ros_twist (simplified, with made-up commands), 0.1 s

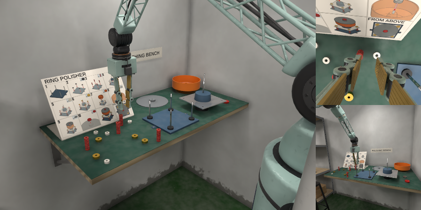R 921 -72 115, 0 -1 -100, -5 -100 1, 34. Base. Camera -85 608 625, 68 -62 -39, -67 -74 1

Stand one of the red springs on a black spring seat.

twist: {linear: {x: 0.008, y: 0.057, z: -0.036}, angular: {x: 0.00, y: 0.00, z: 0.00}}
gripper: {position: 0.034}
cmd_vel: {linear: {x: 0.000, y: 0.000}, angular: {z: 0.00}}
